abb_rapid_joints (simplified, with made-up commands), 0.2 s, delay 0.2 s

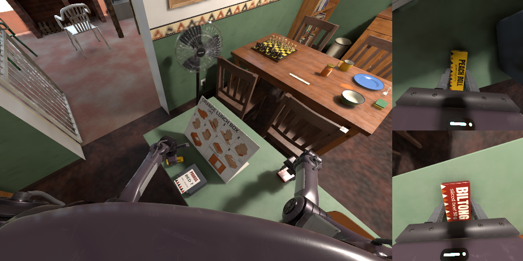R joints 21 9 33 45 9 -67 12, 460 -469 16, 0 0 -100, -82 -57 0, 59. L joints 6 4 -8 66 -16 -71 -49, 457 187 17, 0 -1 -100, -95 -31 0, 33. Torso joints 931. Base. Camera 126 8 850, 56 7 -83, 13 -99 0
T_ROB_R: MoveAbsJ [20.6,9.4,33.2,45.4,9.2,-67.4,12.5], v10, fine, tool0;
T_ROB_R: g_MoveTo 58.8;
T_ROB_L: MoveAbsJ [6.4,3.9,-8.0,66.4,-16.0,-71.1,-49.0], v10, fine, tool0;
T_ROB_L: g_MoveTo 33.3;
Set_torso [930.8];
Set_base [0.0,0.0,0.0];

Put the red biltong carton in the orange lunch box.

T_ROB_R: MoveAbsJ [19.3,10.8,31.3,46.1,2.5,-68.0,20.0], v40, fine, tool0;
T_ROB_R: g_MoveTo 52.6;
T_ROB_L: MoveAbsJ [6.3,3.9,-8.0,66.6,-16.0,-71.2,-49.0], v10, fine, tool0;
T_ROB_L: g_MoveTo 24.6;
Set_base [0.0,-0.1,0.0];
